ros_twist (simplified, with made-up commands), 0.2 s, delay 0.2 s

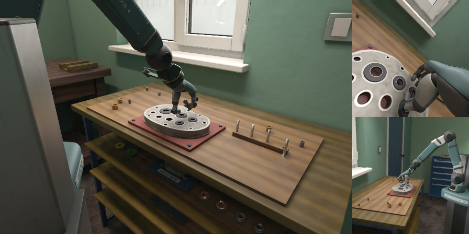R 281 -428 72, 0 0 -100, 43 -90 0, 21, tips 17 22 107, 17 72 108, 6 44 74. Base. Camera -421 -224 385, 88 -22 -41, -24 -97 1

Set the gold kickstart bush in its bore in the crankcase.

twist: {linear: {x: 0.170, y: 0.166, z: 0.006}, angular: {x: 0.02, y: -0.01, z: 0.50}}
gripper: {position: 0.021}
thumb: {thumb_x: 0.000, thumb_y: 0.000, thumb_z: 0.000}
index: {index_x: 0.000, index_y: 0.000, index_z: 0.000}
middle: {middle_x: 0.000, middle_y: 0.000, middle_z: 0.000}
cmd_vel: {linear: {x: 0.000, y: 0.000}, angular: {z: 0.00}}
